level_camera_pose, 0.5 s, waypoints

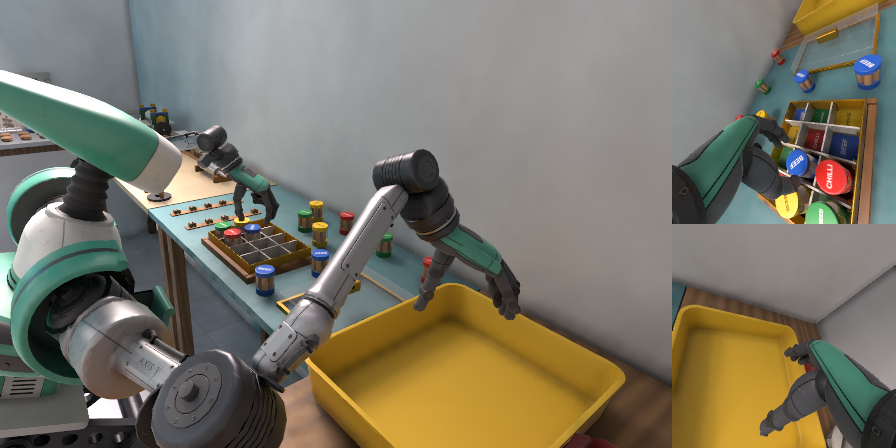R 194 351 551, 0 100 0, 100 0 8, 96, tips 15 -12 123, 21 106 124, 4 106 125, -13 107 122, -28 104 102. L -192 454 1081, 0 100 2, -99 0 12, 51, tips 15 -14 124, 24 -80 125, 6 -80 125, -10 -40 65, -22 -40 57. Base. Camera 541, 2 39 92, 100 -4 0
R548588388500600500600500508096t500500500i500500500m500500500r500500500l500500500 L452613520500600502401500512051t500500500i500500500m500500500r500500500l500500500 B500500500

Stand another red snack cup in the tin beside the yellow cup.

L486607537499600501402499482053t500501500i500499500m500499500l501501502
